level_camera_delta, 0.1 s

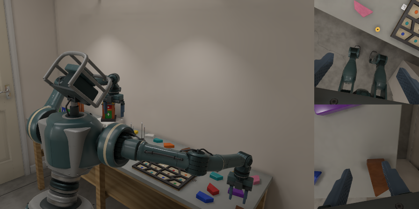R 413 714 966, -1 100 0, 89 1 -46, 52. L -243 429 1344, 0 100 0, 90 0 -45, 110. Base. Camera 764, 1 26 97, 100 -4 0

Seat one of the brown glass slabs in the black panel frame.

R498500472500499500500 L500500500
